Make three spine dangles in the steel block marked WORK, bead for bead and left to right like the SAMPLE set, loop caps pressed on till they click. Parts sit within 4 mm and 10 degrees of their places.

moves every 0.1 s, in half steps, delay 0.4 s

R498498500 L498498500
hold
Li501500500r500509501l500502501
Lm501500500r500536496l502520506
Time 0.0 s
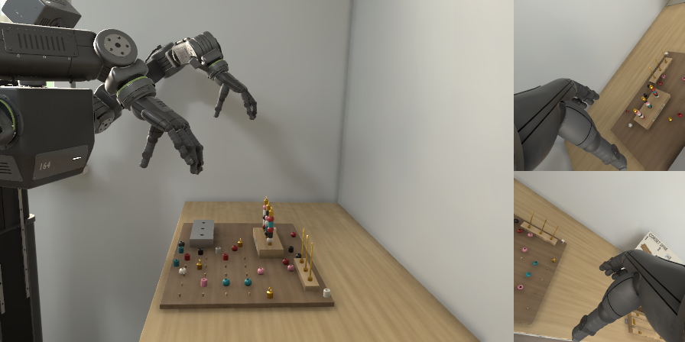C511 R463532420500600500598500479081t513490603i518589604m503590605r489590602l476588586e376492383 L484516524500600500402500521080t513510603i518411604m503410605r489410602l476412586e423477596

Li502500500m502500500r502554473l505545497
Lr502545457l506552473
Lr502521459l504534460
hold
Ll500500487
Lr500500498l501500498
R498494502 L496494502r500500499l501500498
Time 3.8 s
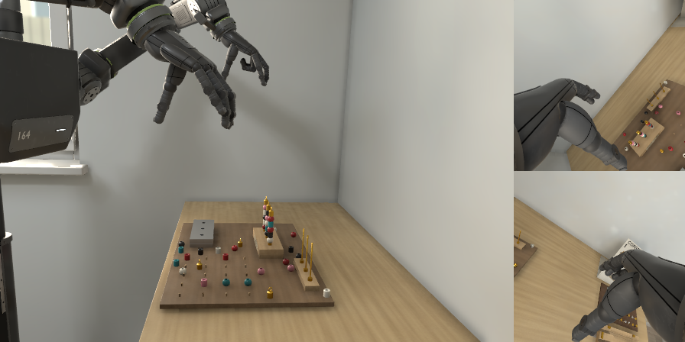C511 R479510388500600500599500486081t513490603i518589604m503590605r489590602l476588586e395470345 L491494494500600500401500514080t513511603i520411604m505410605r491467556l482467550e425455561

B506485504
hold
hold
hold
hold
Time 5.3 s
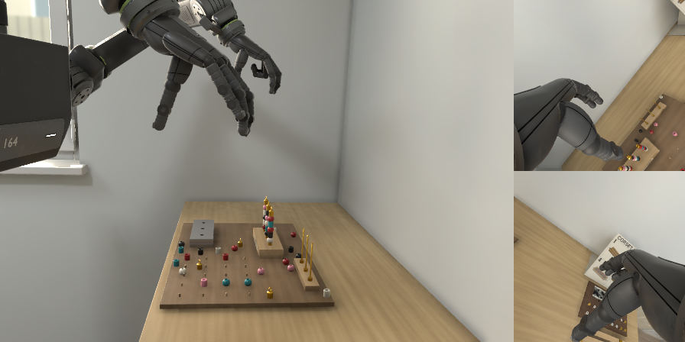C511 R482510365500600500600500491081t513490603i518589604m503590605r489590602l476588586e400474318 L498500474505600503402505517063t513499605i520425606m505422605r491467556l482467550e429457540

R481498492 L523602471513538472500t500490500i500506500m500508500
L523602471515538472500t500497500i500504500m500505500
L521602471515538472500t500496500m500503500
L520602469515538472500t500497499i500503499m500502499
L520602469513538472500t501488497i499507498m500506498r500499498l500500498
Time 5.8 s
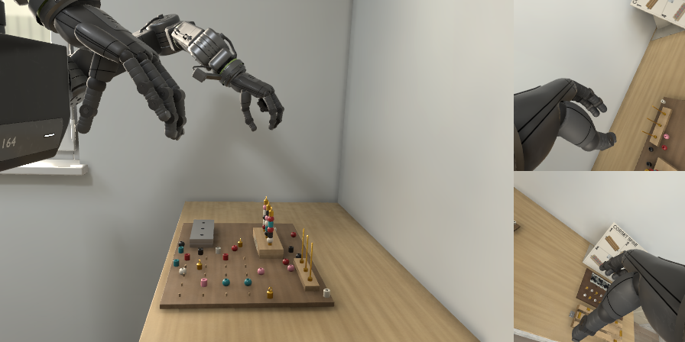C511 R466510354501600500600499491081t513490603i518589604m503590605r489590602l476588586e384486311 L503520467525596510411519542028t513482605i520442606m505440605r491467556l482467550e436466539

L520602469513538472500t500499500i500501500m500501500r500499500l500501500e536580481
L521604471513538472500t500493498i500503499m500504499r500500499l500500499
L523604471515540472500t499504501i501496501m500498501r500500501l500500501
L523604473515540472500
L523602473515538472500
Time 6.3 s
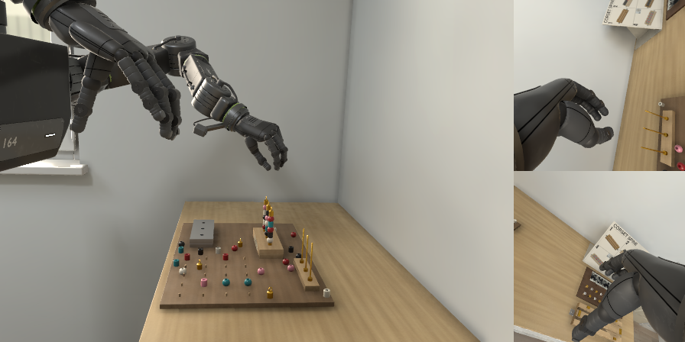C511 R465510354500600500600500491081t513490603i518589604m503590605r489590602l476588586e384486311 L509538462543590510428527564016t513476604i520447605m505446605r491467556l482467550e445480537

L523602473515538472500e513602476
L523604473515538472500e507604475
L523604473513538472500e501610472
L523598475513536472500
L524590479511532476500
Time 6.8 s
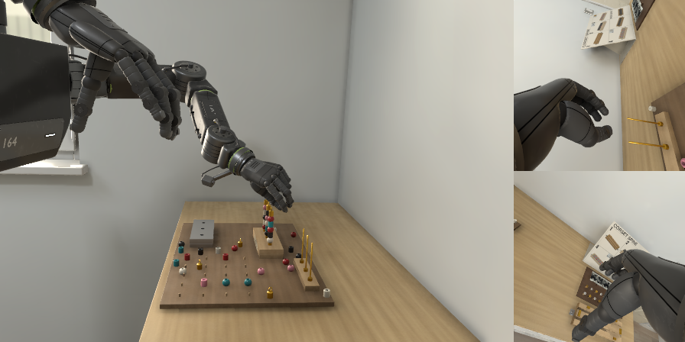C511 R465510354500600500600500491081t513490603i518589604m503590605r489590602l476588586e384486311 L515561454563578504457531585014t512474604i520447605m505447605r492466555l482467550e450497533

L525574489510522483500
L526556497
L518532502
L510516503
hold
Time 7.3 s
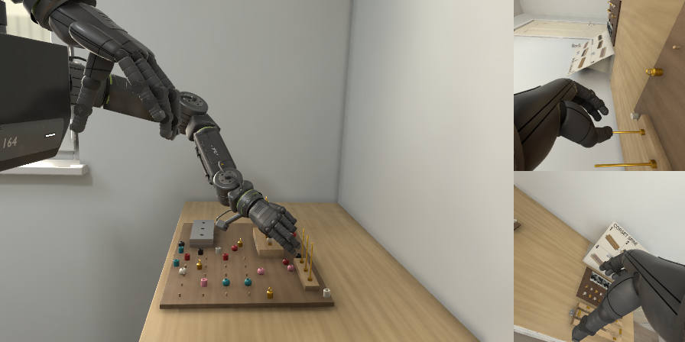C511 R465510354500600500600500491081t513490603i518589604m503590605r489590602l476588586e384486311 L520581448576565492486528595015t512475604i520446605m505447605r492466555l482467550e450519528

hold
hold
hold
hold
R496498502 L496496502
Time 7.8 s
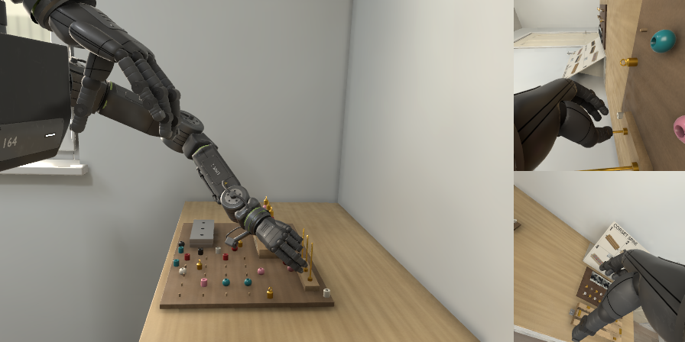C511 R465510354500600500600500491081t513490603i518589604m503590605r489590602l476588586e384486311 L524589447578562490492526596015t512475604i520446605m505447605r492466555l482467550e448529525

R495496505
hold
hold
L498496502
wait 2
L508498503
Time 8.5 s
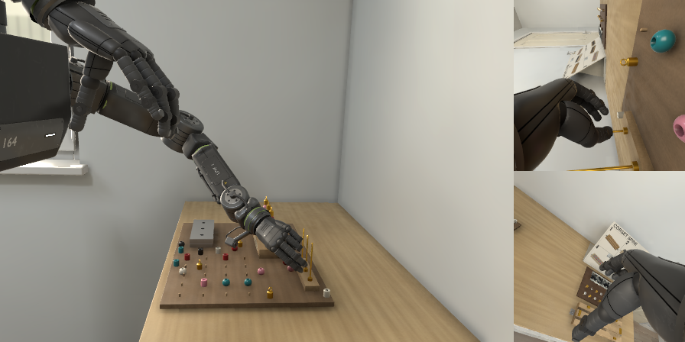C511 R465510354500600500600500491081t513490603i518589604m503590605r489590602l476588586e384486311 L524589448578562490492526596015t512475604i520446605m505447605r492466555l482467550e448529525

L521498505
L529498507
L529500508
L521498507
hold
L502498504
Lt500498500i500503500m500503500
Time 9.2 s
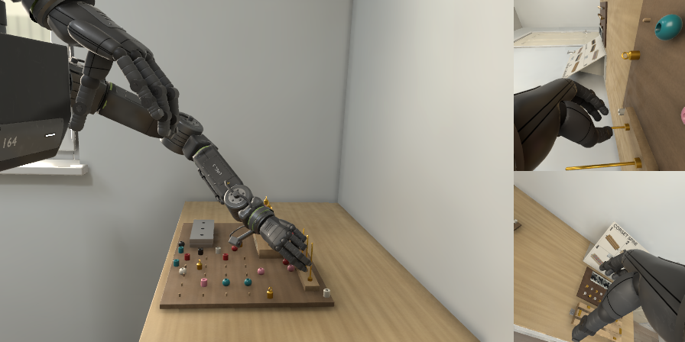C511 R465510354500600500600500491081t513490603i518589604m503590605r489590602l476588586e384486311 L527588448578562490492526596015t512475604i520446605m505447605r492466555l482467550e448530524

Lt500496500i500505500m500505500
Li500506500
Lt500496500i500506500m500505500
Lt500497500i500506500m500505500
Lt500497501i500506500m500505500
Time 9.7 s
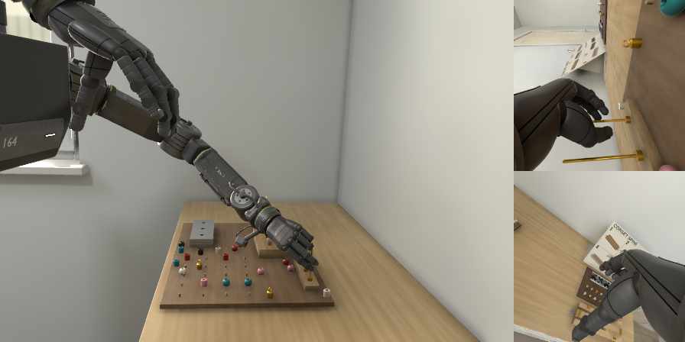C511 R465510354500600500600500491081t513490603i518589604m503590605r489590602l476588586e384486311 L530588449578562490492526596015t512475604i520446605m505447605r492466555l482467550e447533523

Lt500497501m500505500
Lt500496500
Li499503499m500501499
Lt501496498i499504499m500501499r500500499l501500499
Lr500500498l501500498
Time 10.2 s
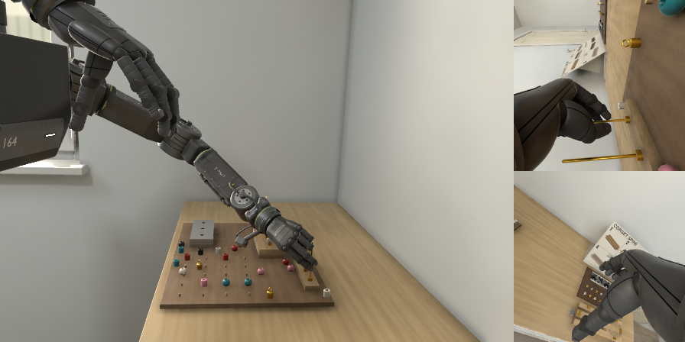C511 R465510354500600500600500491081t513490603i518589604m503590605r489590602l476588586e384486311 L530588449578562490492526596002t512469604i521455606m505454605r492466555l482467550e447533523

hold
Li499502499r500500498
hold
hold
L498490500
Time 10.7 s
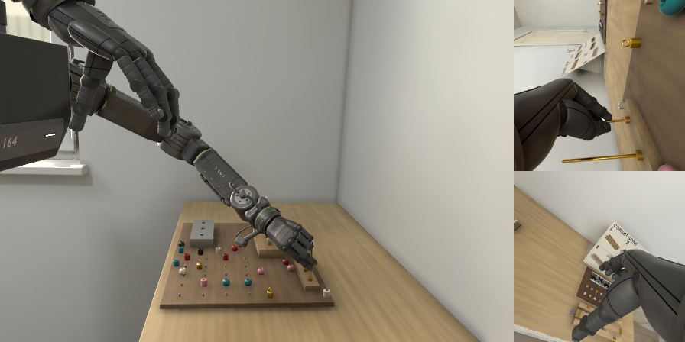C511 R465510354500600500600500491081t513490603i518589604m503590605r489590602l476588586e384486311 L530588449578562490492526596000t512468605i521458606m505457605r492466555l482467549e447533523

L498484500
L498482502
hold
hold
L496498500
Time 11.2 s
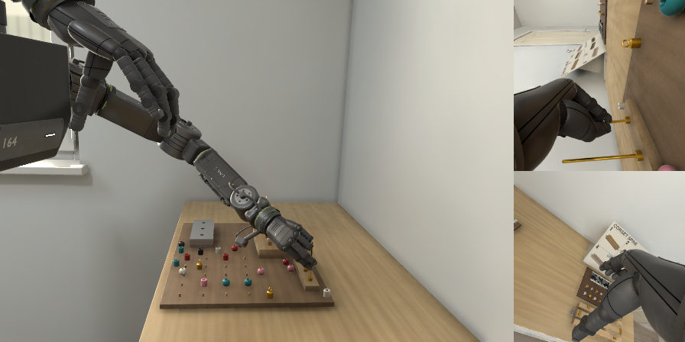C511 R465510354500600500600500491081t513490603i518589604m503590605r489590602l476588586e384486311 L530588449578562490492526596000t512469605i520459605m505457605r492466553l482467548e447533523

hold
hold
L498482500
L494466503500502500500
L478454519500508502500
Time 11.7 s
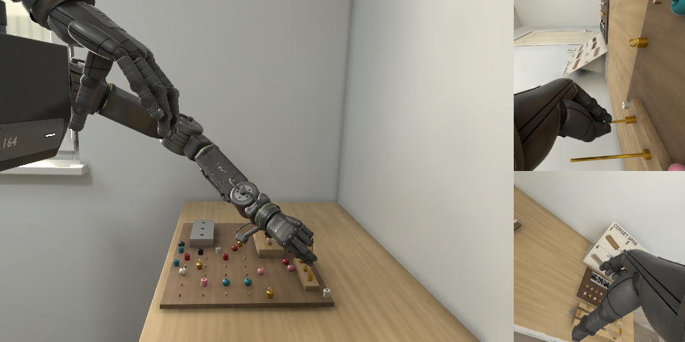C511 R465510354500600500600500491081t513490603i518589604m503590605r489590602l476588586e384486311 L530586449578562490492526596000t512469605i520459605m505457605r492466553l482467548e448531524

L456458538503514506500
L429468561505524507500
R496498502 L409480580505532509500
L396486591507538509500
L393490598507540509500
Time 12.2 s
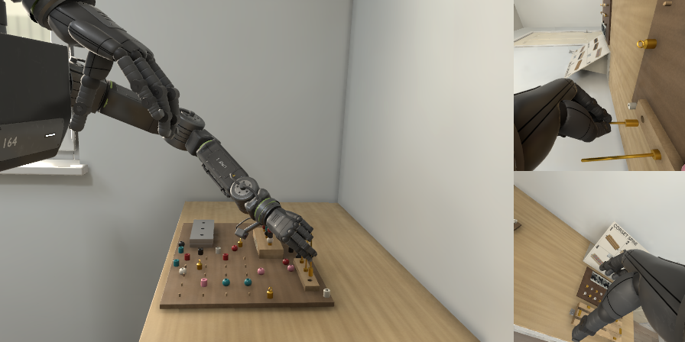C511 R465510354500600500600500491081t513490603i518589604m503590605r489590602l476588586e384486311 L529583449578562489493526596000t512469604i520460605m505457605r492466553l482467548e449526525

L391490598509540509500
L391492596507540509500
L391492596507534507500
L391494594505526505500
L391494594
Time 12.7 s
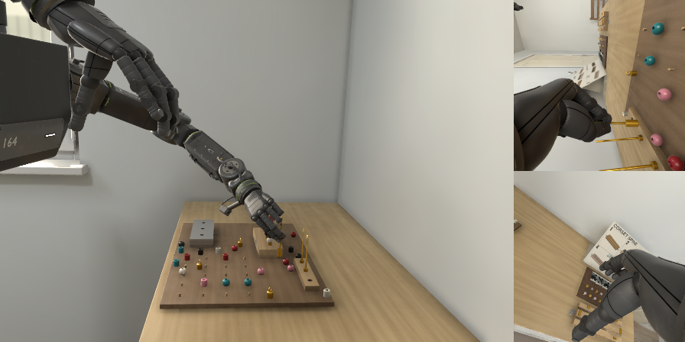C511 R465510354500600500600500491081t513490603i518589604m503590605r489590602l476588586e384486311 L512578464570567477511522597000t512469604i520460605m505457605r492466553l482467548e434526544

L388494592
L388494592
L392494590500502502500
L405500578
L423508564
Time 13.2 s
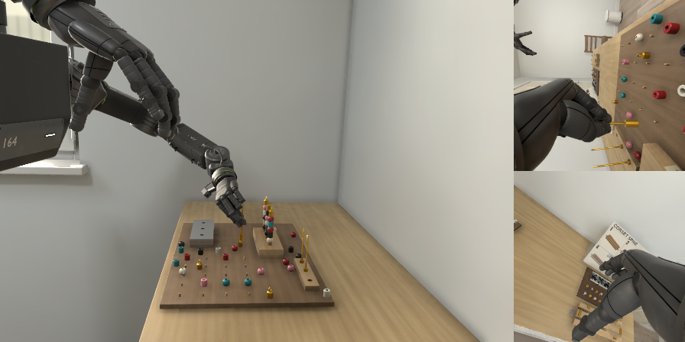C511 R465510354500600500600500491081t513490603i518589604m503590605r489590602l476588586e384486311 L492577481562571466530518594000t512469604i520460605m505457605r492466553l482467548e415522559

L449522543
L471530524
L487526510
hold
hold
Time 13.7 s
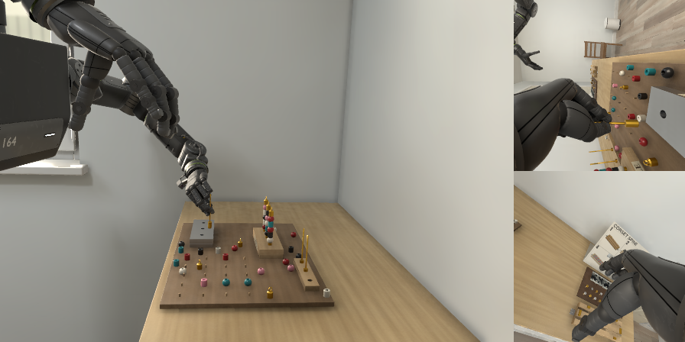C511 R465509355500600500600500491081t513490603i518589604m503590605r489590602l476588586e384486311 L469577500560572466531518593000t512469604i520460605m505457605r492466553l482467548e399506567

hold
hold
hold
L498500500499500504500
L498502498497500508500
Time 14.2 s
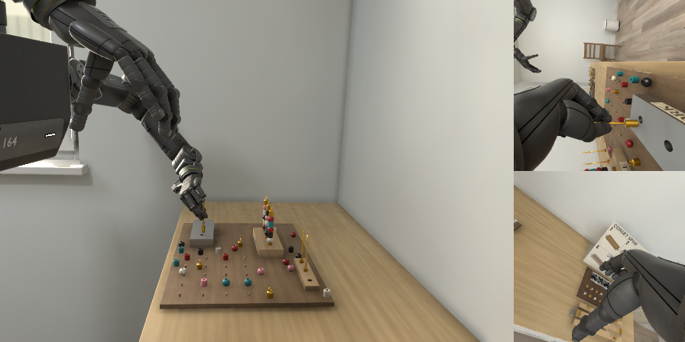C511 R465510354500600500600500491081t513490603i518589604m503590605r489590602l476588586e384486311 L466581503560572465532519593000t512469604i520459605m505457605r492466553l482467548e399506567

L498502498495498511500
L498504498495498511500
L500504498
L500506498
L501504496
L501504496
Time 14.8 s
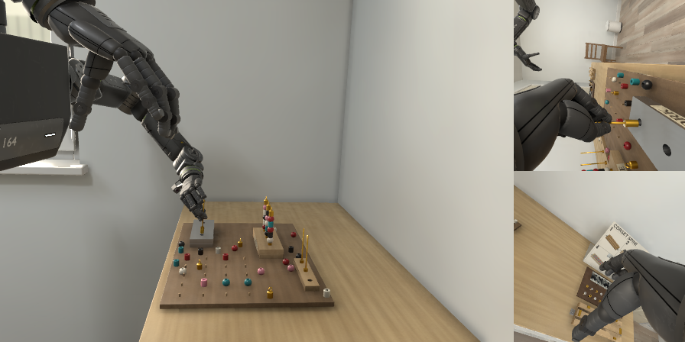C511 R465510354500600500600500491081t513490603i518589604m503590605r489590602l476588586e384486311 L466581502558574464531521593000t512469604i520459605m505457605r492466553l482467548e399507567

L500502498498500498500
L498502500496500497500
L493502505491500493500
L491504507487500490500
L491506509484500488500
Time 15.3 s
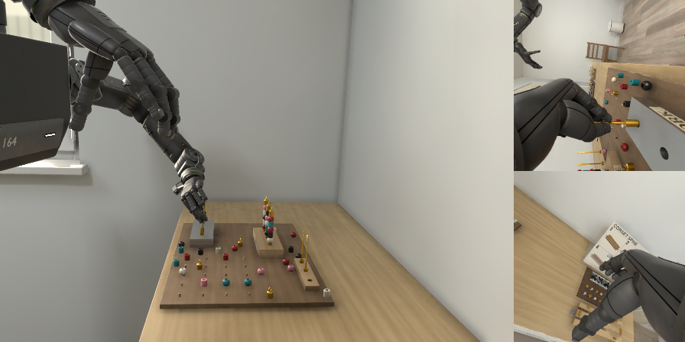C511 R465510354500600500600500491081t513490603i518589604m503590605r489590602l476588586e384486311 L466583502555575464530523593000t512469604i520459605m505457605r492466553l482467548e400508567

L493506509487500490500
L495504507491500493500
hold
L496500500498500498500
hold
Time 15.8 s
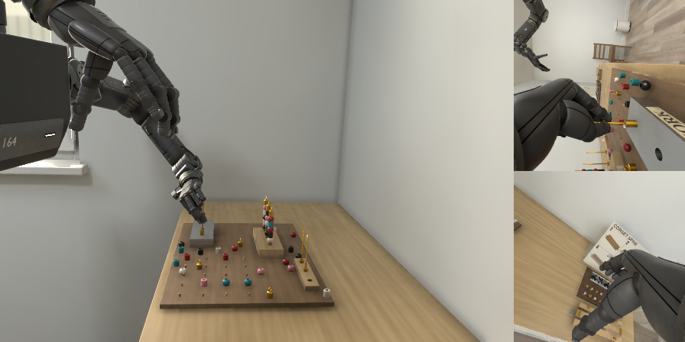C511 R465510354500600500600500491081t513490603i518589604m503590605r489590602l476588586e384486311 L465583502560569458531528591000t512469604i520459605m505457605r492466553l482467548e399509567

hold
hold
L498506500
L498510500t501497499i500499500
L498510500t500499500i500499500
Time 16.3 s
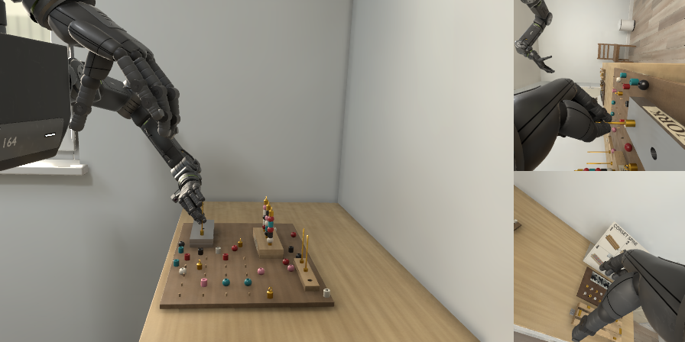C511 R465510354500600500600500491081t513490603i518589604m503590605r489590602l476588586e384486311 L465584503561566456532530590000t512469604i520459605m505457605r492466553l482467548e399510566

Lt500501500m500499500
Lt500501500i500498501m500498500
Lt500502500i500497501m500497500
Lt501502500i501493502m500497500
Lt501505500i500493500m500493500
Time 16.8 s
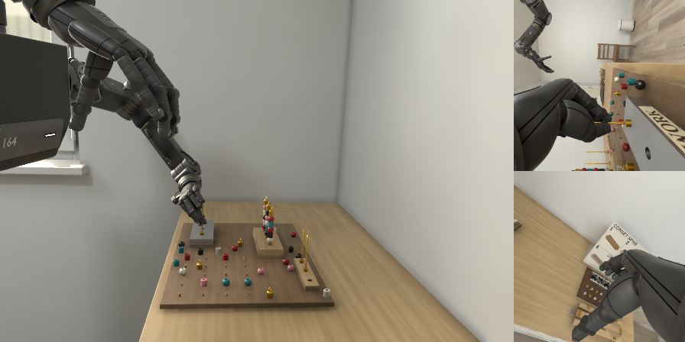C511 R465510354500600500600500491081t513490603i518589604m503590605r489590602l476588586e384486311 L465585503561566456532531590000t512469605i520459605m505457605r492466553l482467548e399511566

Lt501506500i500492499m500492500r500500501l500500501
Lt500503500i500491500r500500502
Li500493500
Lt500499500l500500501
Lr500500501l500500501
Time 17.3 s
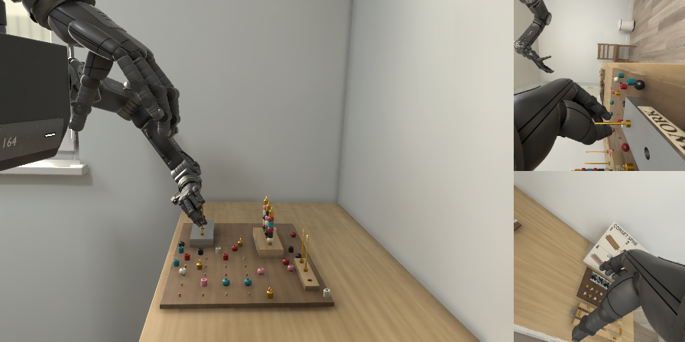C511 R465510354500600500600500491081t513490603i518589604m503590605r489590602l476588586e384486311 L465585503561566456532531590006t512472605i520455606m505453605r492466553l482467548e399511566

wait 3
L498500498
hold
hold
L484496504
L472492505
L470488488
L483484458500498500500
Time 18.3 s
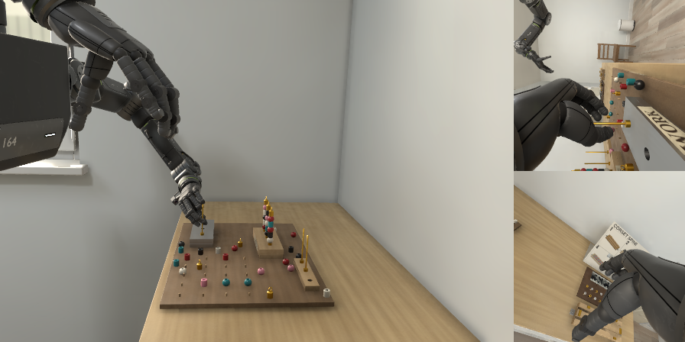C511 R465510354500600500600500491081t513490603i518589604m503590605r489590602l476588586e384486311 L465585503561566456532530590016t512475605i520446606m505447605r492466555l482467550e399511566

L506482419
L527480390500496500500
L539482372
L546480365500496498500
L554480368500496498500
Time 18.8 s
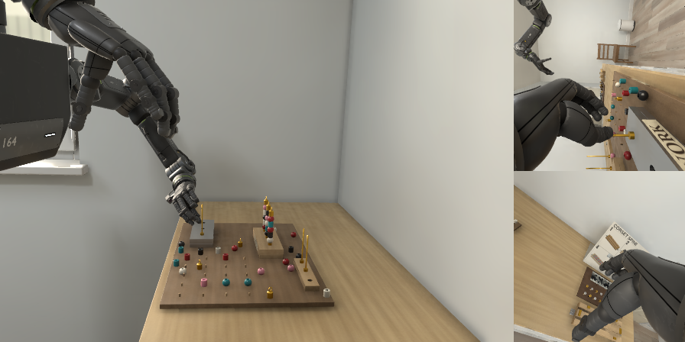C511 R465509355500600500600500491081t513490603i518589604m503590605r489590602l476588586e384486311 L461584500561566456531530590016t512475605i520446606m505447605r492466555l482467550e398508567

L565482373500492498500
L586490393501482496500
L604500415501470496500
L622508441503462494500
L632514462503458494500
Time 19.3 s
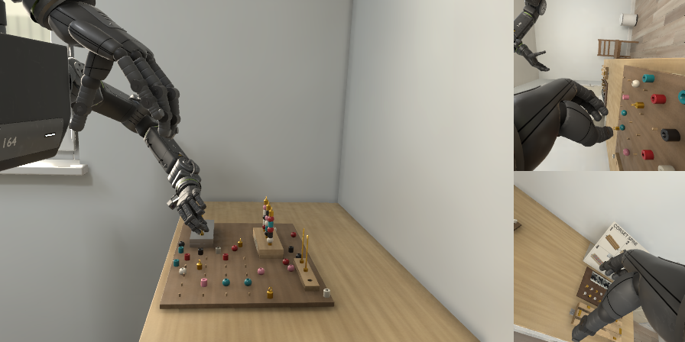C511 R465510354500600500600500491081t513490603i518589604m503590605r489590602l476588586e384486311 L470581475562566458529530591016t512475605i520446606m505447605r492466555l482467550e406520563

L636518477503456494500
L639520483503454494500
L633522488503456494500
L624522489503460494500
L598526494503470496500
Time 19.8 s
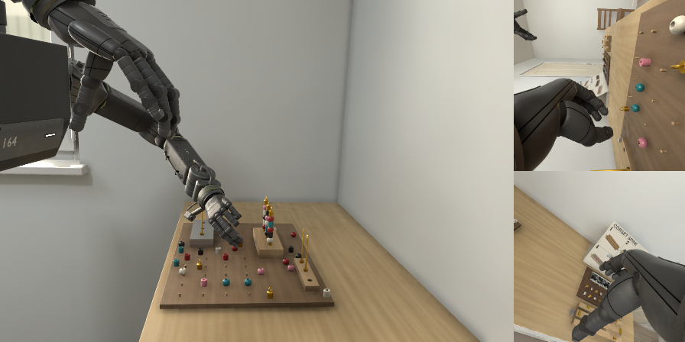C511 R465510354500600500600500491081t513490603i518589604m503590605r489590602l476588586e384486311 L491581460571565471513528595016t512475605i520446606m505447605r492466555l482467550e424529551

L568526500
L537520504
hold
hold
hold
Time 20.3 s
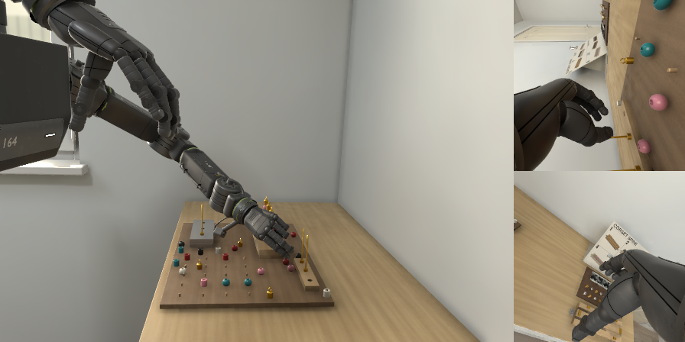C511 R465510354500600500600500491081t513490603i518589604m503590605r489590602l476588586e384486311 L519586458578562495485527595016t512475605i520446606m505447605r492466555l482467550e436535536

hold
L506500503
L515498504
L523498507
L525498507
L525498507
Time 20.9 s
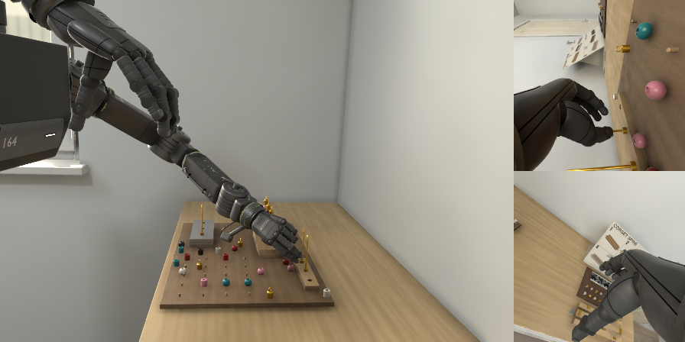C511 R465510354500600500600500491081t513490603i518589604m503590605r489590602l476588586e384486311 L522589459578562497484526595016t512475605i520446606m505447605r492466555l482467550e438538533

L523498507
L515498506
hold
hold
Lt500496500i500504500m500502500
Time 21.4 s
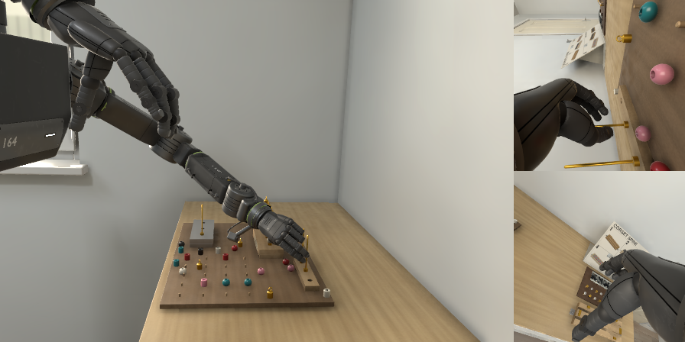C511 R465510354500600500600500491081t513490603i518589604m503590605r489590602l476588586e384486311 L526589459578562496484526595016t512475605i520446606m505447605r492466555l482467550e439538531

Lt500494500i500506500m500505500
Li500506500
Lt500494500i500506500m500505500
Lt500495500i500506500m500505500
Lt500495500i500506500m500505500
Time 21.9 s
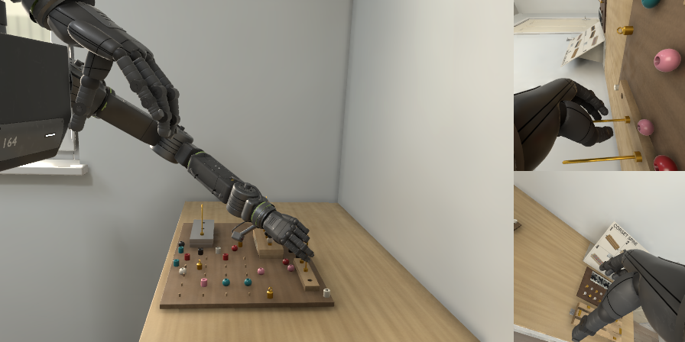C511 R465510354500600500600500491081t513490603i518589604m503590605r489590602l476588586e384486311 L529588460578562497484526595016t512475605i520446606m505447605r492466555l482467550e440537530

Lt500496500m500505500
Lt501496498m500500499
Lr500500498l500500499
Ll500500498
Lr500500498
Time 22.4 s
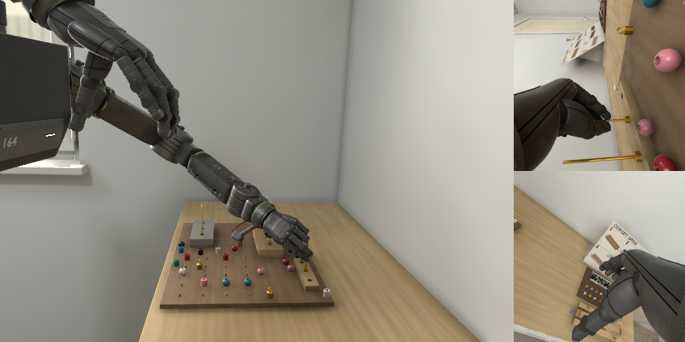C511 R465510354500600500600500491081t513490603i518589604m503590605r489590602l476588586e384486311 L529588460578562497484526595000t512467605i520455606m505455605r492466555l482467550e440537530

hold
hold
hold
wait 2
L498498502
hold
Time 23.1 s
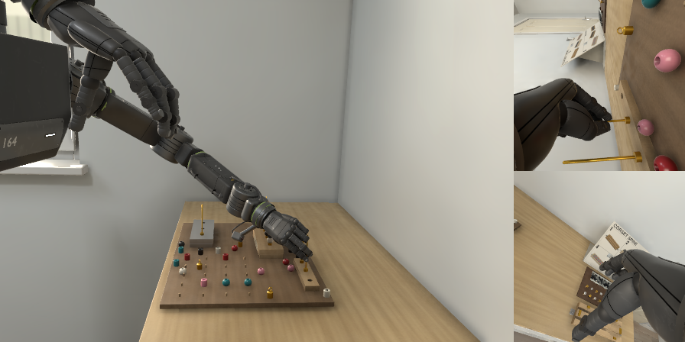C511 R465510354500600500600500491081t513490603i518589604m503590605r489590602l476588586e384486311 L529588460578562497484526595000t512467604i520457606m505455604r492466553l482467548e440537530

hold
L498492502
L498486502
L498484502
hold
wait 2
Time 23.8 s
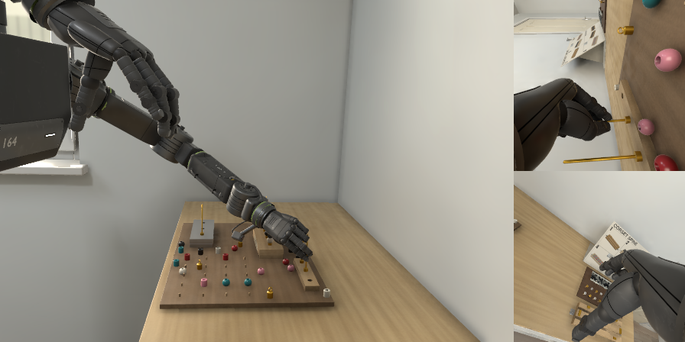C511 R465510354500600500600500491081t513490603i518589604m503590605r489590602l476588586e384486311 L529588460578562497484526595000t512467604i520457606m505455604r492466553l482467548e440537530

hold
L498482502
L496462502
L487438512502506502500
L473422526502514504500
L453408544505526505500
